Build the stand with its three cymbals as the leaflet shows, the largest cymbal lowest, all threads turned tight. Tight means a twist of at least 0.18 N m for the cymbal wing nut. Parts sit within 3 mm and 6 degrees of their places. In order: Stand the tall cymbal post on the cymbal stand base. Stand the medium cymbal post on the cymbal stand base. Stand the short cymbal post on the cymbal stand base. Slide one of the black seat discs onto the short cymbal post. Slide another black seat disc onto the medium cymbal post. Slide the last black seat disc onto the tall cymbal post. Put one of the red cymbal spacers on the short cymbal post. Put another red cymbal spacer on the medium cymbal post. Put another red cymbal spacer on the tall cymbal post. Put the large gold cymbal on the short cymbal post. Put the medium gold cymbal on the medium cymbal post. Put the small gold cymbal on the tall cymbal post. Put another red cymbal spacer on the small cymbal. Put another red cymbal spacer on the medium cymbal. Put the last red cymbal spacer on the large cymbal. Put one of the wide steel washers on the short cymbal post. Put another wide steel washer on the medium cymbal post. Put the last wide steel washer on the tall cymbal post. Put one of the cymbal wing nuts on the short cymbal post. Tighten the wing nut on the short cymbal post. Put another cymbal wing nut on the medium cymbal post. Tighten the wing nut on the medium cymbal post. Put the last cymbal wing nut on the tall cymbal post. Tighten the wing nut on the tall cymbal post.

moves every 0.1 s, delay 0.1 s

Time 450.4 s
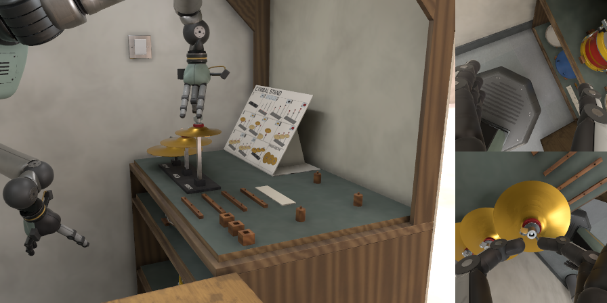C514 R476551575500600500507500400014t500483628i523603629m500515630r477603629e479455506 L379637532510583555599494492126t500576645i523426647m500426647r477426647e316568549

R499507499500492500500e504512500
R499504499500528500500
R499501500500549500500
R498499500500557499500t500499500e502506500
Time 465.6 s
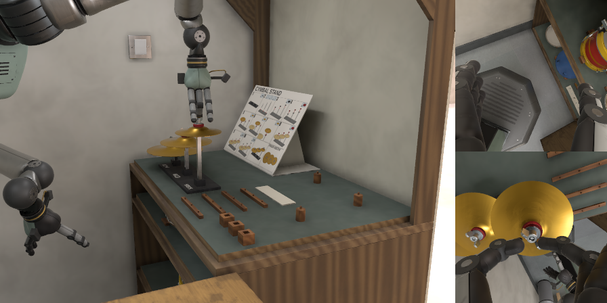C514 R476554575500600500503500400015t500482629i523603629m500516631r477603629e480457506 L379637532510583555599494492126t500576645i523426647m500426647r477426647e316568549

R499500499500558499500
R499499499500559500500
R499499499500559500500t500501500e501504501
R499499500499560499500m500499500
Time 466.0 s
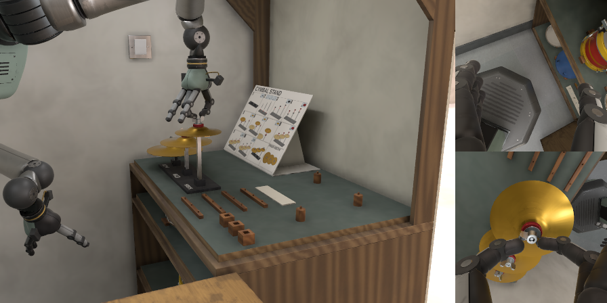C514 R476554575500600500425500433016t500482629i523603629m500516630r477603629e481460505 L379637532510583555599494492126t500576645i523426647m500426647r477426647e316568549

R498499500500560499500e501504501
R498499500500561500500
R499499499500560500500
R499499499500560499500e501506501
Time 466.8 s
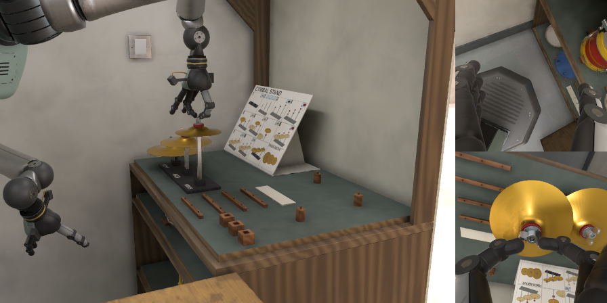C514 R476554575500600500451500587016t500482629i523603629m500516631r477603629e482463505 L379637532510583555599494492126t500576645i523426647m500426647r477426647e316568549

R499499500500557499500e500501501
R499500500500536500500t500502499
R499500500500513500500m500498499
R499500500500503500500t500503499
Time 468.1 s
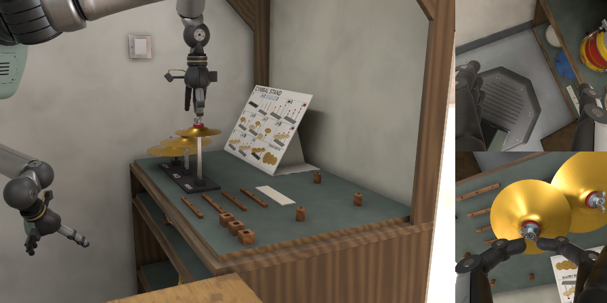C514 R476550575500600500475499597011t500485628i523603629m500514629r477603629e481460504 L379637532510583555599494492126t500576645i523426647m500426647r477426647e316568549

R506478491499496500500m500503501
R508481489t500494501m500505501e498490490
R508483489500500500500t500498501m500501501e498489490
R508483489t500496500m500504500e498490489
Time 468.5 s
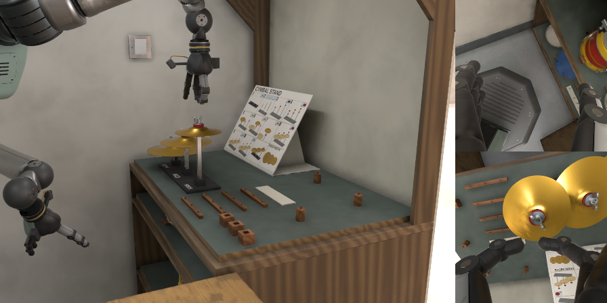C514 R479541572500600500469500595020t500481629i523603629m500518630r477603629e480455499 L379637532510583555599494492126t500576645i523426647m500426647r477426647e315568549

R508483489t500499500m500501500e499492490
R508483488t500496500m500504500e498491491
R508483489t500499500m500501500e496488491
R508483489t500496500m500504500e496490492
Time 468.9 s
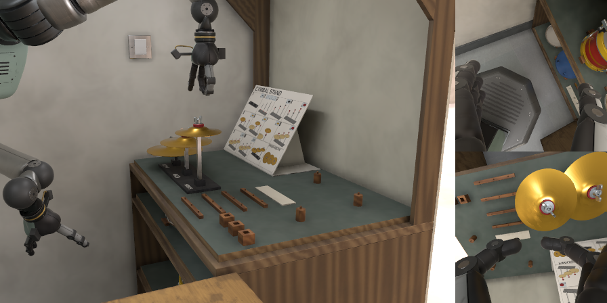C514 R484534567500600500469500595025t500478629i523603629m500521631r477603629e479450494 L379637532510583555599494492126t500576645i523426647m500426647r477426647e316568549

R507484490t500493501m500506500
R504490493t500493501m500507500
Rt500495500
Rm500502500
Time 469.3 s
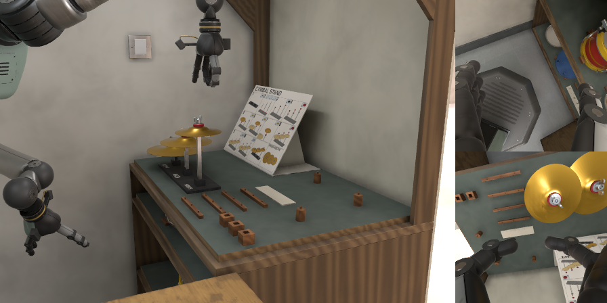C514 R487529563500600500470500595037t500472629i523603629m500527631r477603629e479449491 L379637532510583555599494492126t500576645i523426647m500426647r477426647e315568549

hold
hold
hold
hold
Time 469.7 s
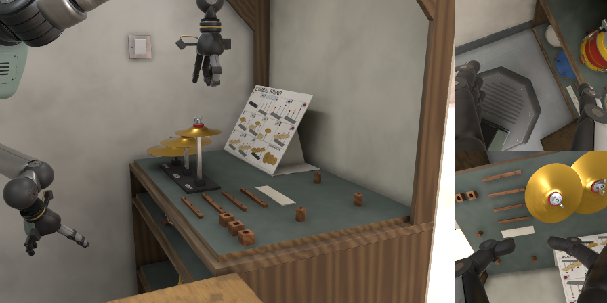C514 R487530564500600500470500595039t500471629i523603629m500528631r477603629e479449491 L379637532510583555599494492126t500576645i523426647m500426647r477426647e315568549

hold
hold
hold
hold
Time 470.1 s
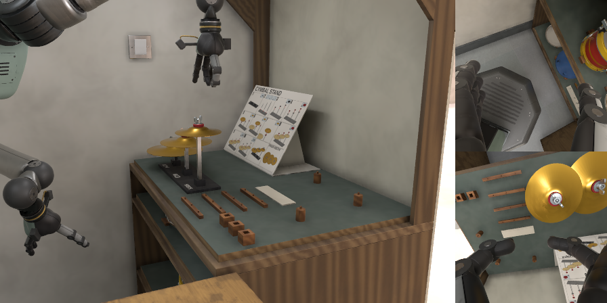C514 R487530564500600500470500595039t500471629i523603629m500528631r477603629e479449491 L379637532510583555599494492126t500576645i523426647m500426647r477426647e315568549

hold
hold
hold
hold
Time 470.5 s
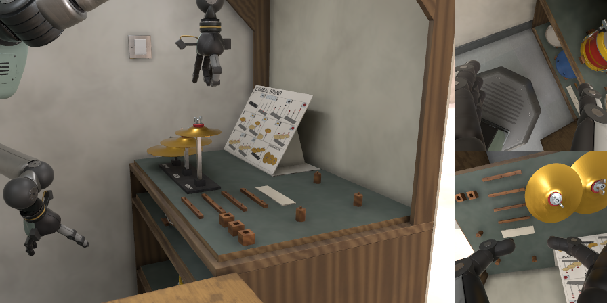C514 R487530564500600500470500595039t500471629i523603629m500528631r477603629e479449491 L379637532510583555599494492126t500576645i523426647m500426647r477426647e315568549

done
